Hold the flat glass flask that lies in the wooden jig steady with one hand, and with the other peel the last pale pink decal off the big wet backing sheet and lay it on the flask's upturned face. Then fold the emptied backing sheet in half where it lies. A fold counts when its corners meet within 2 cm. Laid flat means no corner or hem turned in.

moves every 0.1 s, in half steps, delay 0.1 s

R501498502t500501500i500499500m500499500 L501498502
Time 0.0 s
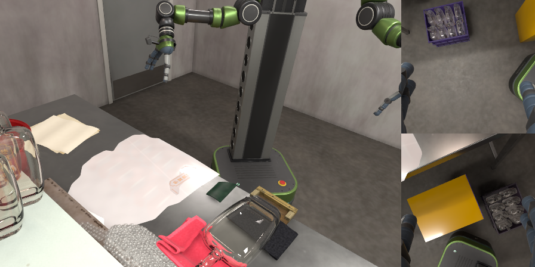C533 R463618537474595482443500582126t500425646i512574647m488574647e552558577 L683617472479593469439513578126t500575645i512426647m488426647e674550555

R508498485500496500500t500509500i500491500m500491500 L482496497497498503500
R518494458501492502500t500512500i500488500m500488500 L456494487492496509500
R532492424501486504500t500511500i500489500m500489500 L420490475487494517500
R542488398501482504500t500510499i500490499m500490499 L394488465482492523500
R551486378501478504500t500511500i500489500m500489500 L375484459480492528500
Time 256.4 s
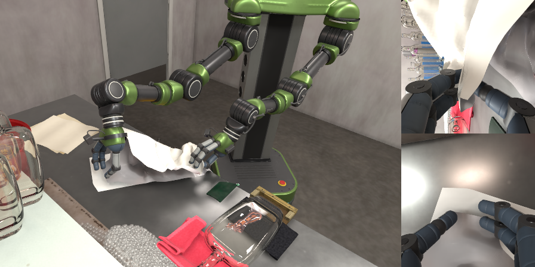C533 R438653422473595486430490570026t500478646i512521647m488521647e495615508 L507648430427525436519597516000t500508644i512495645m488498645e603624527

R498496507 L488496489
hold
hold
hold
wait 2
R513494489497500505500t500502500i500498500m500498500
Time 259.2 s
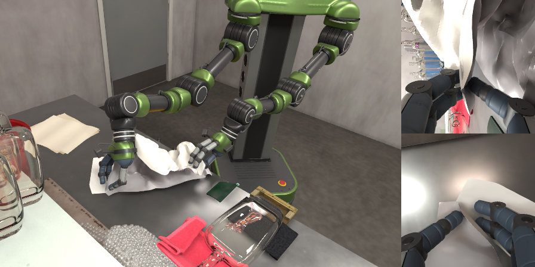C533 R444659414464592483431487572014t500485645i512516647m488515646e501621506 L508649431430525433518597518000t500508644i512495645m488498645e602625529

L523506532508502491500
L523504531508504491500
L523504532510504491500
L521504531510504491500
L516504524t500489495
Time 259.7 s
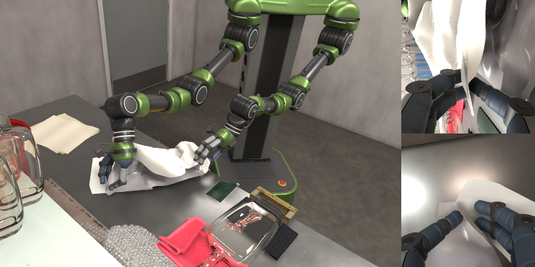C533 R444659414464592483431487571014t500485645i512516647m488515646e501621506 L512650437431533436525594522000t500507644i512495645m488498645e604631531

hold
hold
Li500509496
L503498501
hold
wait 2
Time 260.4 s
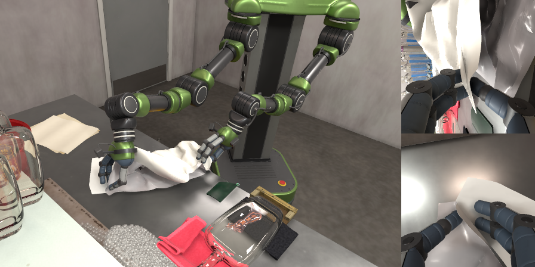C533 R444659414464592483431487571014t500485645i512516647m488515646e501621506 L514651440431537438528593525000t500507644i512495646m488498645e605633532

L500498500
hold
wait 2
L504504499510500491500
L506510498518500479500
L507514496526500470500
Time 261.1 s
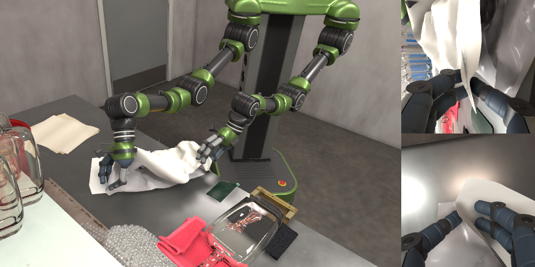C533 R444659414464592483431487571014t500485645i512516647m488515646e501621506 L514651440432538438528592526000t500507644i512495646m488498645e605632532

L508516498529500467500
L508516498526500470500
L509516501522500476500
L509516503514500485500
L508518506
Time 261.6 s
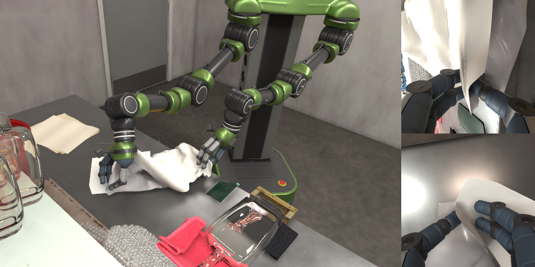C533 R444659414464592483431487571014t500485645i512516647m488515646e501621506 L514655439441561446545579541000t500507644i512494646m488498646e598611525

L506518506e495470491
L506516504e496484495
L506512504e496488495
Le499492496
hold
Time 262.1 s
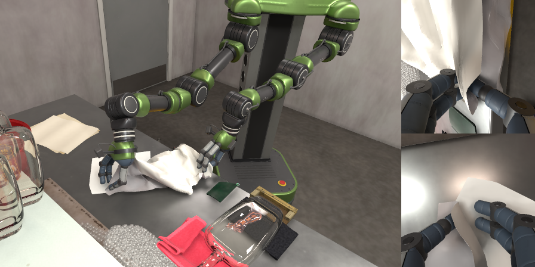C533 R444659414464592483431487571014t500485645i512516647m488515646e501621506 L515659439443564449548576544000t500507644i512494646m488497646e597603523

hold
L504502505
hold
hold
hold
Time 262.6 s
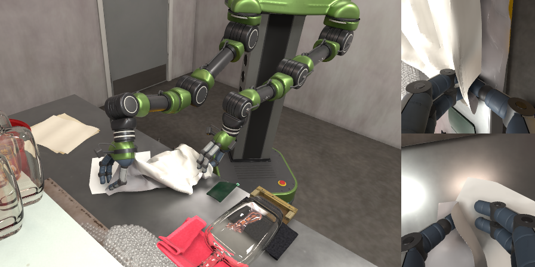C533 R444659414464592482431487571014t500485645i512516647m488515646e501621506 L515659439444564448548576544000t500507644i512494646m488497646e597602523

R501500502m500501501
R501496502t500494501i500504500m500505501
R501490502t500488501i500510500m500510501
R501486502t500486501i500512500m500513501
R499478498497498503500t500487500m500510500
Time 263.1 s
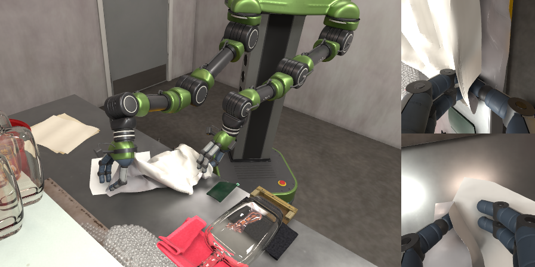C533 R444658414464592483431487571026t500478645i512522647m488521647e501620506 L515659439444565449548576544000t500507644i512494646m488497646e597602523

R498468494491498505500t500493500
R497462490489498506500t500498500
R496460489487498506500
R491452490490500508500
R487444492490500508500
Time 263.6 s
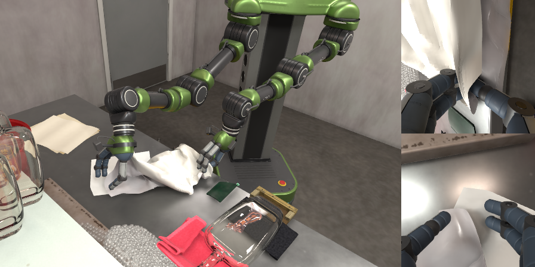C533 R443652412462590477431489571042t500470646i512529647m488529647e501621506 L515659439444565449548576544000t500507644i512494646m488497646e597602523

R483436493492500509500
R482432495492498509500
R482428502
R482426508
R481426513
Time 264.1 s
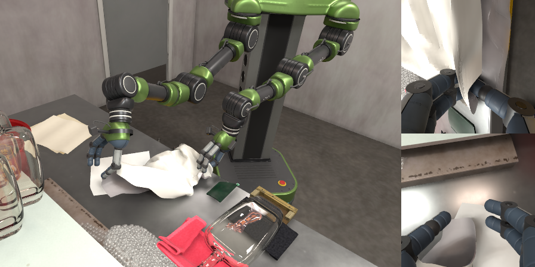C533 R439640410457586473431489571042t500470646i512529647m488529647e499617505 L515659439444565449548576544000t500507644i512494645m488497646e597602523

R483432514
R491452511
R496472508
hold
hold
